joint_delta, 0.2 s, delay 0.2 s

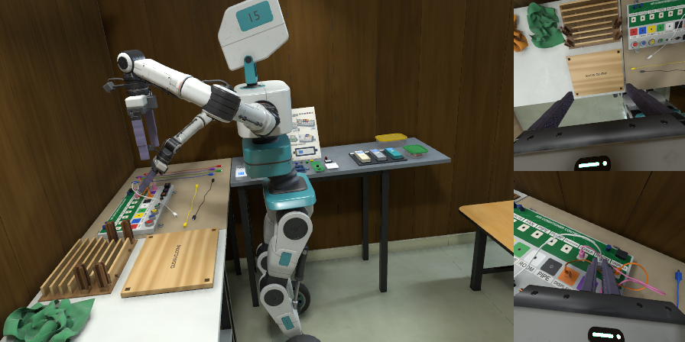R joints 74 45 -99 90 39 -34 55, 647 -191 847, 68 23 -70, 33 -94 1, 11. L joints 137 62 -108 91 -67 113 -149, 408 379 1190, 0 0 -100, 0 -100 0, 128. Torso joints 382. Base. Camera 100 1493 1481, -1 -94 -34, -99 5 -10

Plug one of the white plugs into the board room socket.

R493482483467536506473496 L497494499493500499498500 T499 B500500500
